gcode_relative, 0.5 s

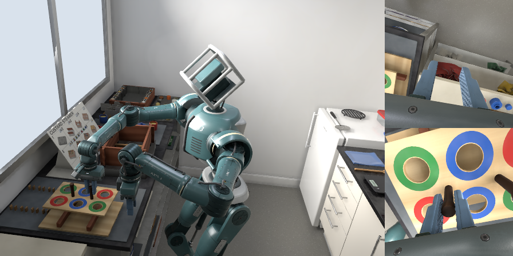R 566 -14 947, 0 0 -100, 89 -46 0, 17. L 448 302 1087, 0 0 -100, 37 93 0, 34. Base. Camera 598 1193 1838, -33 -84 -44, -94 34 6

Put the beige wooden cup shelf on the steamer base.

T1 G91 G1 X-47.0 Y-82.8 Z65.2 A-0.1 B-0.1 C-17.9 S0.6
